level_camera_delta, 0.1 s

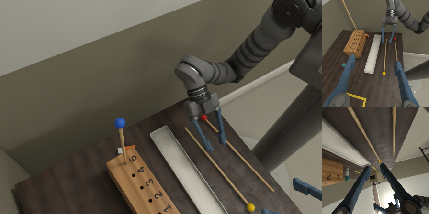R 222 815 367, 38 64 -67, 90 -8 44, 32. L 328 660 156, -57 66 50, 78 23 59, 124. Camera 932, 5 85 52, 100 -6 0

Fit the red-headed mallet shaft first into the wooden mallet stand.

R547539507515485512500 L500500500
